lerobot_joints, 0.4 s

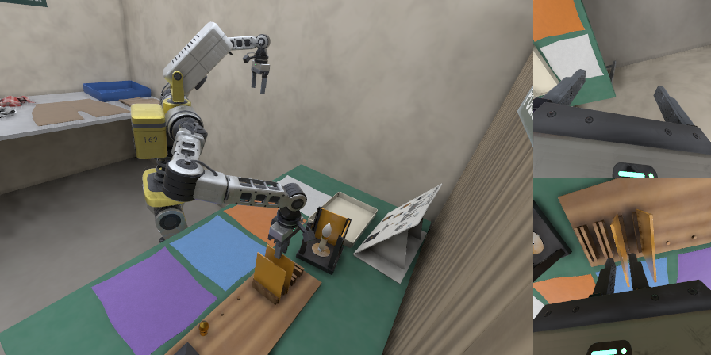R joints 73 108 -85 101 -87 78 55, 257 -564 991, 0 1 -100, -89 -46 0, 22. L joints 145 26 -125 72 -44 101 -145, 453 190 1312, 0 0 -100, 0 100 0, 110. Torso joints 480. Base. Camera -99 -1059 1596, 41 76 -50, 91 -41 13
{"right_j1.pos": 72.9, "right_j2.pos": 108.2, "right_j3.pos": -84.7, "right_j4.pos": 101.2, "right_j5.pos": -86.5, "right_j6.pos": 78.4, "right_j7.pos": 55.4, "right_grip.pos": 20, "left_j1.pos": 145.1, "left_j2.pos": 26.4, "left_j3.pos": -125.0, "left_j4.pos": 72.4, "left_j5.pos": -43.7, "left_j6.pos": 101.1, "left_j7.pos": -144.7, "left_grip.pos": 100, "t1.pos": 479.6, "forward.pos": 0.0, "left.pos": 0.0, "turn_left.pos": 0.0}

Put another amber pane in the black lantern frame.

{"right_j1.pos": 70.9, "right_j2.pos": 106.7, "right_j3.pos": -88.4, "right_j4.pos": 100.3, "right_j5.pos": -87.1, "right_j6.pos": 72.6, "right_j7.pos": 55.6, "right_grip.pos": 20, "left_j1.pos": 145.1, "left_j2.pos": 26.4, "left_j3.pos": -125.0, "left_j4.pos": 72.5, "left_j5.pos": -43.7, "left_j6.pos": 101.1, "left_j7.pos": -144.7, "left_grip.pos": 100, "t1.pos": 479.6, "forward.pos": 0.0, "left.pos": 0.0, "turn_left.pos": 0.0}
